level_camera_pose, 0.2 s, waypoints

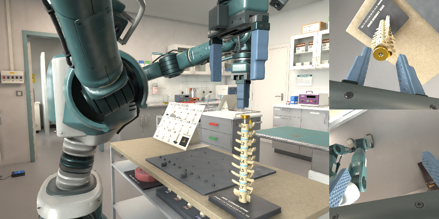R 125 -22 418, 0 100 0, 32 0 -95, 110. L 241 55 702, 0 100 0, 55 0 83, 40. Base. Camera 1233, 0 10 100, 100 1 0
R531495354500600500532500405110 L560514425500600500555500583040 B500500500

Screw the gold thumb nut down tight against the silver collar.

R531494355 L556508436500600500555500583040
